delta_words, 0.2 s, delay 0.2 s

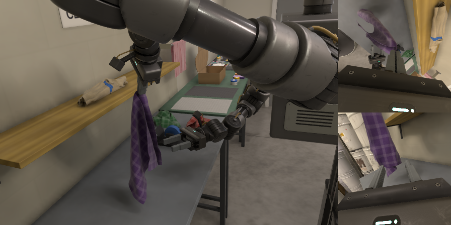R -29 456 796, -87 -4 -50, -50 0 87, 51. L -97 212 706, -23 84 49, -37 -54 76, 2. Base. Camera 637, -3 38 92, 100 8 0

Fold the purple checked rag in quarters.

R down 1 near 3 cw 1 tipright 1 L left 7 down 2 near 2 tipnear 1 ccw 12 close 2 B500500500
